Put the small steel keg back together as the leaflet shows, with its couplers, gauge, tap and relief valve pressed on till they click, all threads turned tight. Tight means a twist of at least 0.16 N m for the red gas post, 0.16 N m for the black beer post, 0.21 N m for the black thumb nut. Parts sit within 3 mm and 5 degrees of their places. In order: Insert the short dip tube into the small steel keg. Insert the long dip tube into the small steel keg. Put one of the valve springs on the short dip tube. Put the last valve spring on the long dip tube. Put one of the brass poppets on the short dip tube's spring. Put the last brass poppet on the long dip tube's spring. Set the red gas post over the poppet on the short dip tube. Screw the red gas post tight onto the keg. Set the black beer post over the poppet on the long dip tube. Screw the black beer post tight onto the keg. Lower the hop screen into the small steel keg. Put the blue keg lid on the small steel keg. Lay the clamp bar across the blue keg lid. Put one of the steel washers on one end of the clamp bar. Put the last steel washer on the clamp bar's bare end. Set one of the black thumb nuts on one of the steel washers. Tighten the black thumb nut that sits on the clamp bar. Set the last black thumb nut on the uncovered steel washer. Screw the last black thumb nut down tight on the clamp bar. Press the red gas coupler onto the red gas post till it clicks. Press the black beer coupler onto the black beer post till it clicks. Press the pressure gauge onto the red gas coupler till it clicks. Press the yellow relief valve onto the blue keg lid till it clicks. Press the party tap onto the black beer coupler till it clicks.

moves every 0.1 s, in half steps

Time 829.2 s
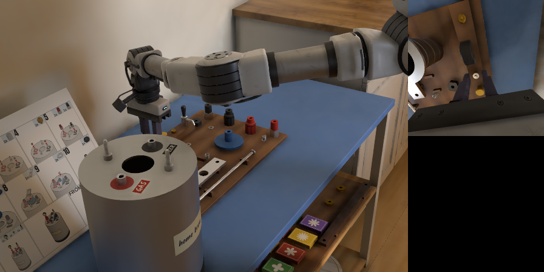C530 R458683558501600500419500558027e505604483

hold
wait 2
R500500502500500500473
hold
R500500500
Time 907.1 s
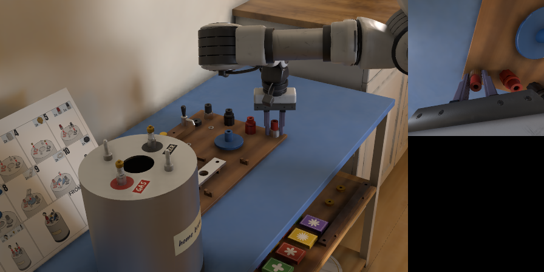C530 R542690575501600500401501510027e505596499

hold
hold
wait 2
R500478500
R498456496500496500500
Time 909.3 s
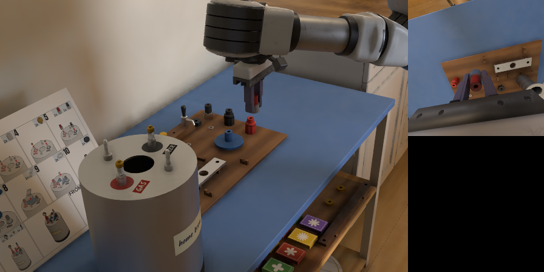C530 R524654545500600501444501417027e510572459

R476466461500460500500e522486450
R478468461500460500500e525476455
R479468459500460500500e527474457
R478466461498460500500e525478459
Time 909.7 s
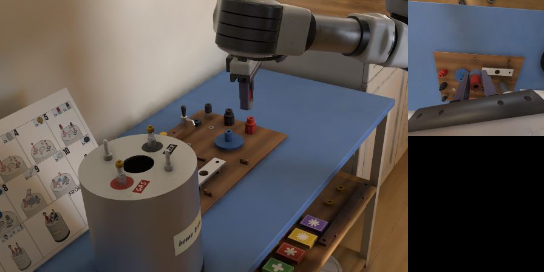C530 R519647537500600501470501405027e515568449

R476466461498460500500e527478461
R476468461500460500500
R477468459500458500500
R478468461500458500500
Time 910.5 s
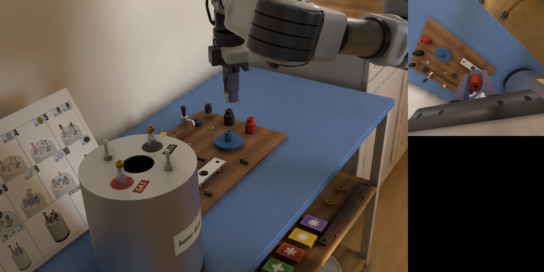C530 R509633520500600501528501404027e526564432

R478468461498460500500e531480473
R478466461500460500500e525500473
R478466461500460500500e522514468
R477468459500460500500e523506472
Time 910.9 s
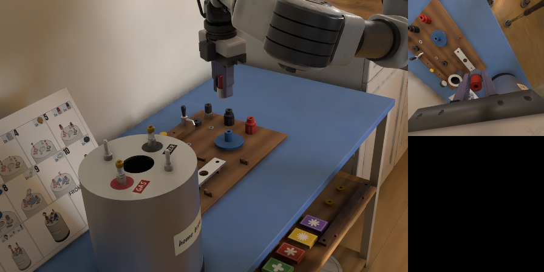C530 R505626512500600501555501416027e532563426

R477468459498460500500e527488479
R478468461498460500500e528482481
R478468461500460500500
R476466461500460500500e522498480
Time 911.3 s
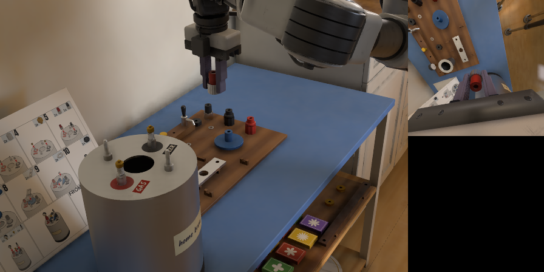C530 R500619504500600501576501435027e537561421

R476466461500460502500e514514482
R476468461500460500500e516508482
R477470457498460500500e522490486
R475470455498458500500
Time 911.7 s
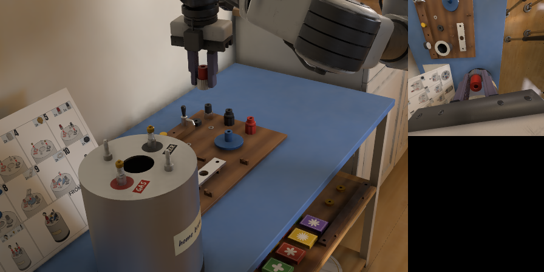C530 R495613495499600500592501460027e541561418

R471474450500458500500
R468478446500460500500
R465484438500460500500
R463488433500460502500
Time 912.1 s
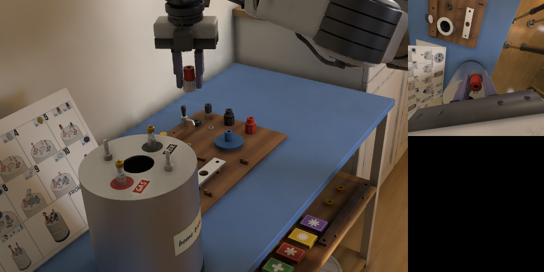C530 R488609484499600501599501489027e547558415

R458492427500460502500
R455496422498460500500
R453498418498460500500
R453500418500460500500e509506491
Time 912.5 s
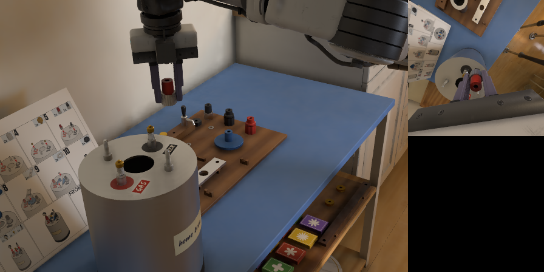C530 R478608467499600500598501518027e551557413

R453500416500460502500e505508493
R453500416500460500500e502506496
R453500418498460500500e498502502
R453498418498460500500e492504503
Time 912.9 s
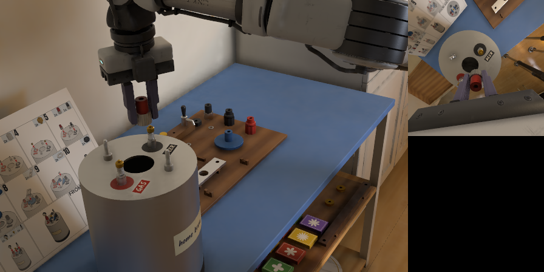C530 R468608450500600500589500545027e551558412

R457498423498462502500
R462502431500466502500
R470514448500474502500
R478524463500482500500
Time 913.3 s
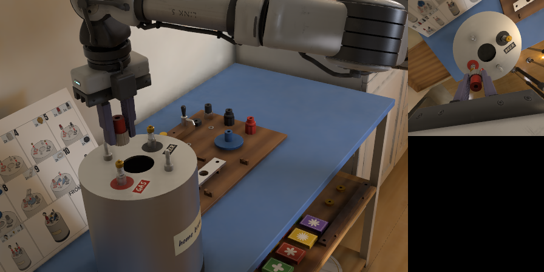C530 R461610437499600500577501564027e549560413

R488526481498490500500
R495522493
R500512500
hold
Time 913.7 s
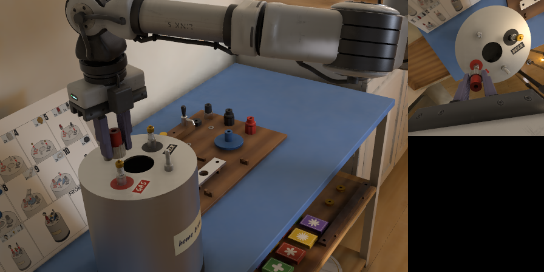C530 R460613436499600499575501566027e547562413

hold
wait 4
R500502500502500500500
R500506500502500502500
R498510498
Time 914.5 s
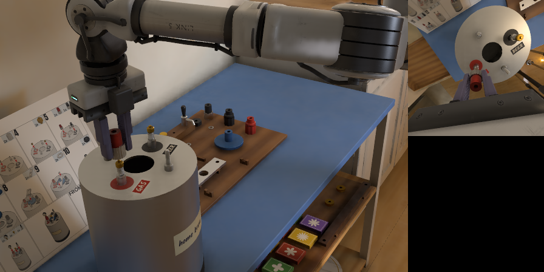C530 R460614436499600500575501566027e548562412

R498512500502500502500
R500512500
R502512500
R500512500
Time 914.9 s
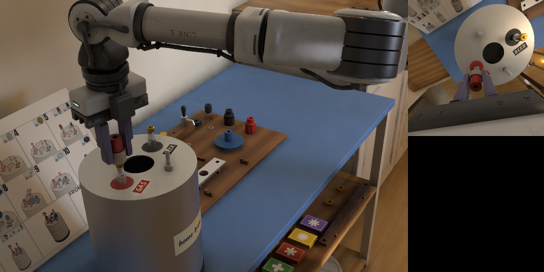C530 R460616435498600501575501566027e548563411

R500512500
R500512500
R500512500
R500512500
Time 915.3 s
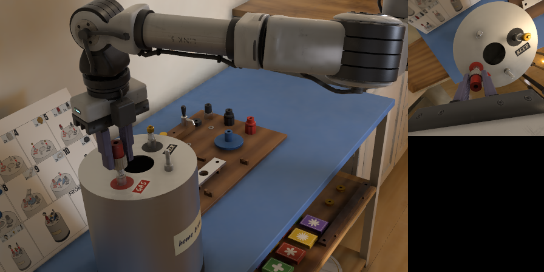C530 R460619435498600501575501566027e548565411

R500512500
R500510500
R500510500
R500512500
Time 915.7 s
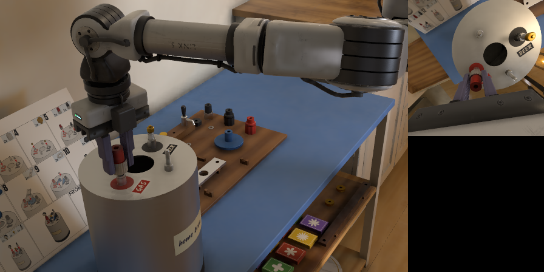C530 R459621435498600501575501566027e548566411

R500512500
R500512500
R500512500
R500512500
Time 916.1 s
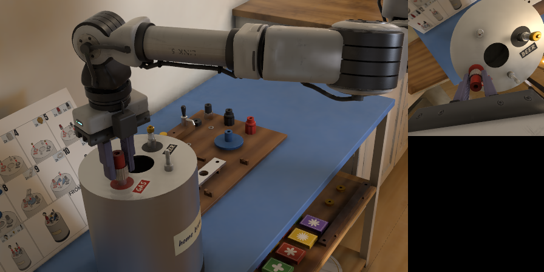C530 R459624435498600501575501566027e548567410

R500510500
R500498500
hold
hold
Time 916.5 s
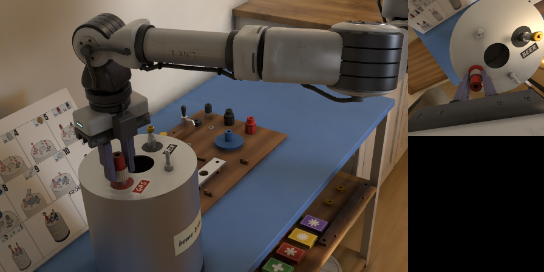C530 R460624436498600501575501566026e548567410

hold
hold
hold
R500500500500506500500
R500502500500522500500
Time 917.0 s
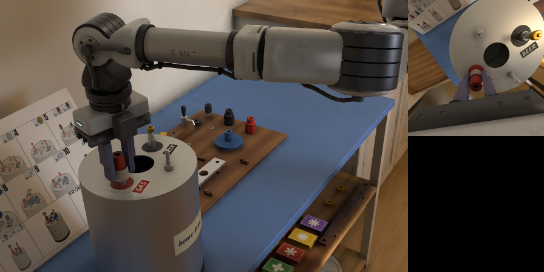C530 R460624435498600501577501564026e548567410

R500502500498538500500
R500504500498548500500
R500504500500538500500
R500504500502502500500
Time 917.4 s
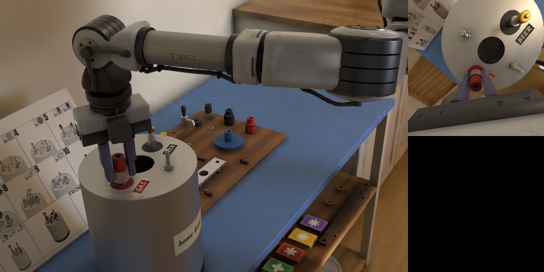C530 R460625436498600501591501541026e548569410

R500502500500468500500
R500502500500454500500
R498500500500456502500
R498500500500470502500
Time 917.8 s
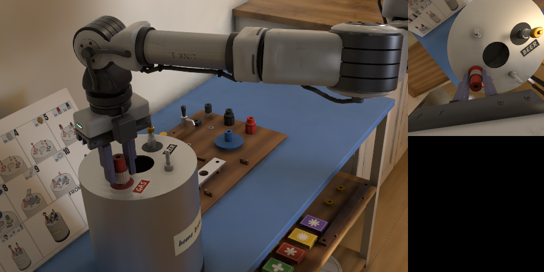C530 R460625436498600500577501564027e548567410

R498500500500486500500
hold
hold
R500502498500542502500
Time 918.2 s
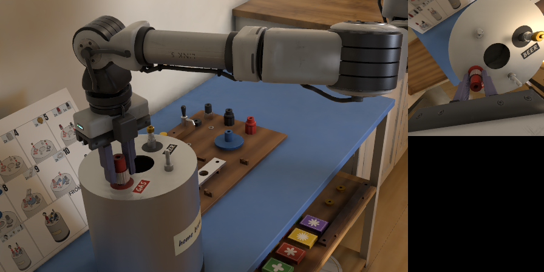C530 R460625436498600501577501564027e548567410

R500502498498584502500
R500502498498606502500
R498502500498610502500
R498502498498610502500
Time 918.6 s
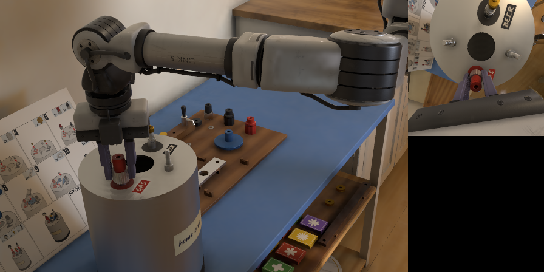C530 R460626436499600501600501495027e548570410

R498502498498610502500
R498502498498610504500
R498502500498610504500
R498502500498610504500
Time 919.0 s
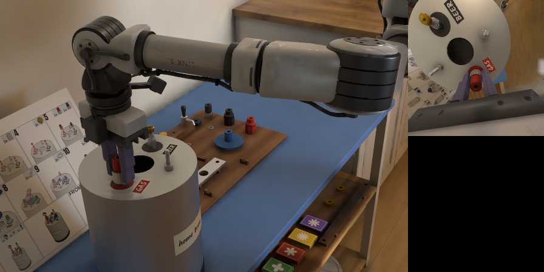C530 R460626436499600501568501426027e547573409

R498502500498610504500
R498502500498610502500
R498502500498610502500
R498502500498608502500
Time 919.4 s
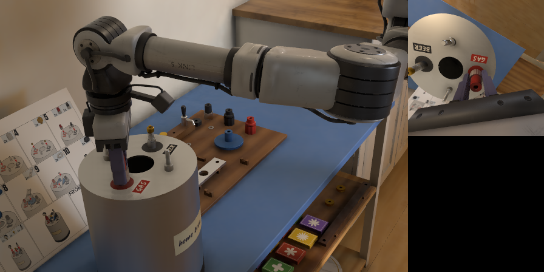C530 R460626436498600501496500400027e547575409

R498502500498608502500
R498502500498610502500
R498502500498610502500
R498502500498608502500
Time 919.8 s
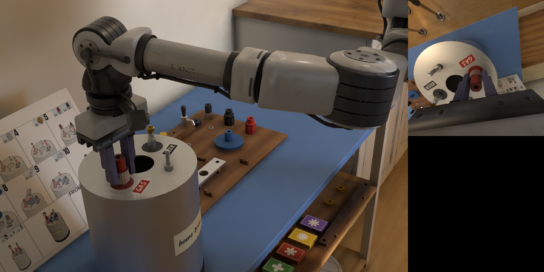C530 R460626435499600501427500432027e547577408

R498502500498608502500
R498502500498610502500
R498500502498610504500
R498500502498610504500
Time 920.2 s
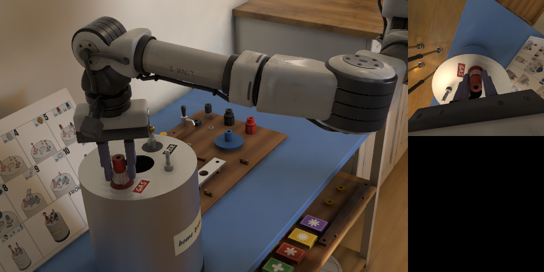C530 R460626435499600501400499503027e547579408

R498502502498608504500
R498502500498608504500
R498502500498610502500
R498502500498610502500
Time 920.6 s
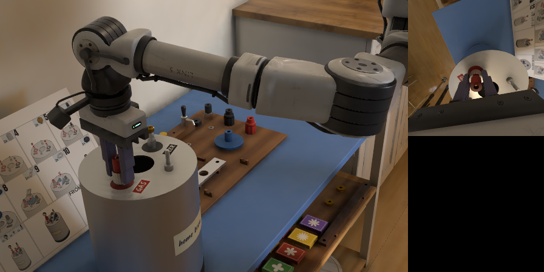C530 R460626435499600500431499572027e546580408

R498502502500608502500e500514498
R500502500498608502500
R500500500498602502500
R500500500500566502500
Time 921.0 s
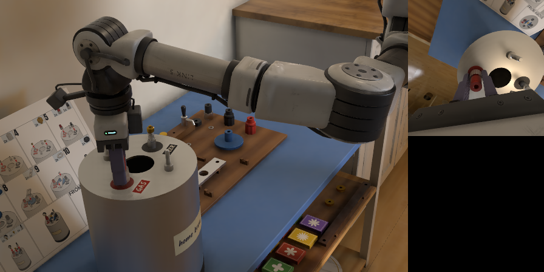C530 R460626436498600501497499600027e546582408

R500500500500526502500
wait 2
R500502500500500500510
R500502500500500500509
hold
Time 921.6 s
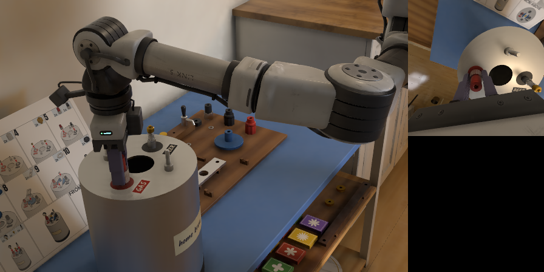C530 R460626436498600501502499600027e546582408

hold
R498500500500492500500
R500498500500456500500
R500500500500416500500
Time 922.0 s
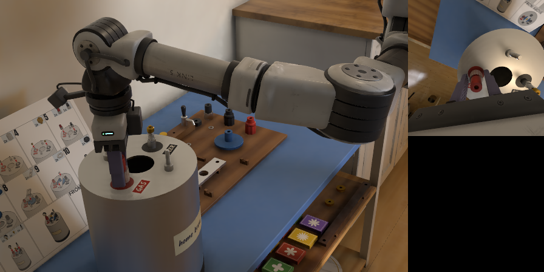C530 R459626436498600500489499599036e546582408

R500500500502396500500
R500500500502392500500
R500500500502390500500
R500500500502390500500
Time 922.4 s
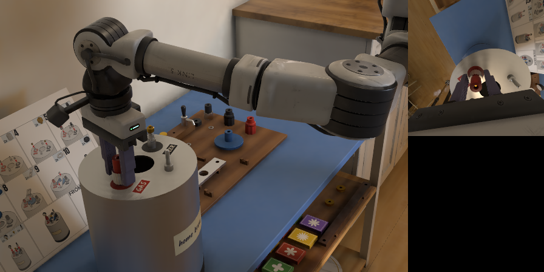C530 R460626436498600500424498565036e547580408

R500500500502390500500e500500500
R500500500502390500500
R500500500502390500500
R500498500502390498500
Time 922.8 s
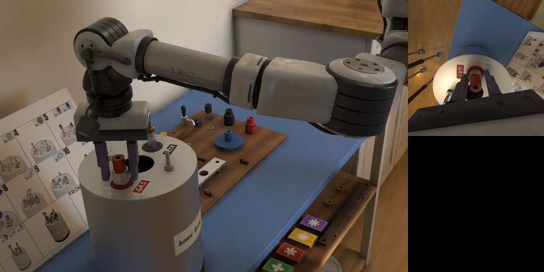C530 R459626436498600500400498492036e547580408

R500500500502390498500
R500500500502390500500
R500500500502392500500
R500500500502392500500
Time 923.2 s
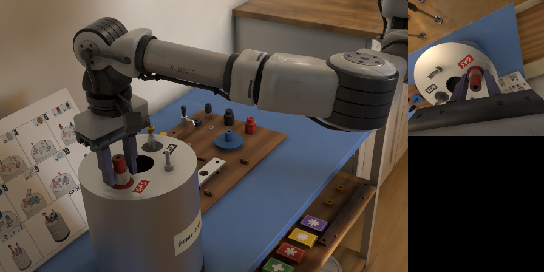C530 R460626436498600501435499424036e547578408

R500500500502390500500
R500500500502390500500
R500500500502390500500
R500500500500390498500e500496502
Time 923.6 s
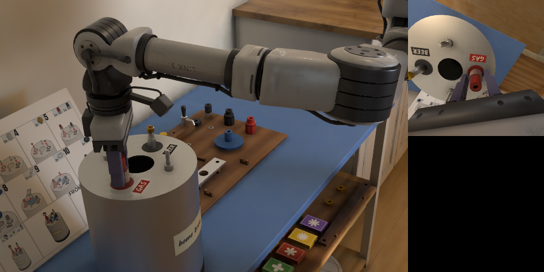C530 R459626436498600501508501400036e547575408

R500500500502390498500
R500500500502390500500
R500500500500390500500
R500500500500390500500
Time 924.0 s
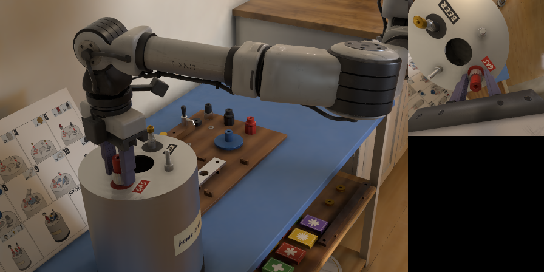C530 R460626436498600500577502436036e548573409

R500500500502390500500
R500500500502392500500
R500500500502392500500
R500500500502398500500
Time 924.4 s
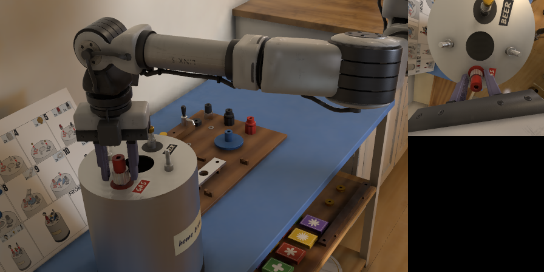C530 R459626436498600500600502508036e548570410

R500500500502434498500
R500500500500474500500
R500500500500496500500
R500500500500500500500
